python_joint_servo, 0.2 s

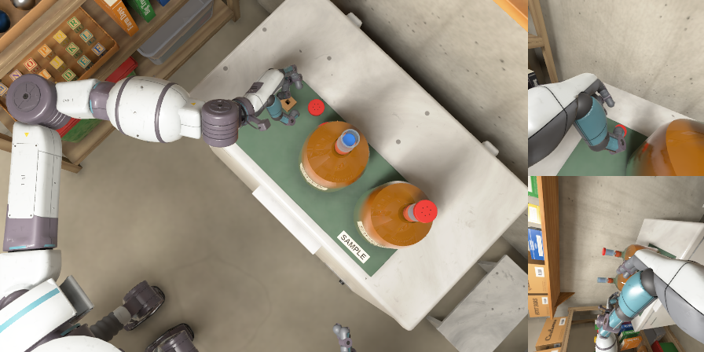R joints 75 37 18 143 76 -85 132, 556 -208 397, 30 94 17, 89 -21 -41, 119, tips 21 -14 152, 30 130 154, 6 130 155. L joints 123 57 -77 108 47 -68 115, 888 240 156, 47 -49 -73, -72 -69 0, 32, tips 23 -22 139, 24 -94 140, 9 -55 93. Torso joints 275. Base. Camera 617 33 1403, 7 9 -99, 79 -61 0
right.servo_j([1.315, 0.654, 0.320, 2.490, 1.329, -1.486, 2.302])
right.gripper.move(0.119)
right.move_thumb(0.021, -0.014, 0.152)
right.move_index(0.030, 0.130, 0.154)
right.move_middle(0.006, 0.130, 0.155)
left.servo_j([2.153, 0.998, -1.347, 1.891, 0.825, -1.185, 2.008])
left.gripper.move(0.032)
left.move_thumb(0.023, -0.022, 0.139)
left.move_index(0.024, -0.094, 0.140)
left.move_middle(0.009, -0.055, 0.093)
torso.move(0.275)
base.move(0.000, 0.000, 0.000)

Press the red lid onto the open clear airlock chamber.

right.servo_j([1.326, 0.657, 0.318, 2.488, 1.332, -1.488, 2.307])
left.servo_j([2.110, 0.984, -1.382, 1.848, 0.783, -1.124, 2.008])
left.move_thumb(0.023, -0.021, 0.139)
left.move_index(0.024, -0.095, 0.140)
left.move_middle(0.008, -0.055, 0.093)
torso.move(0.272)
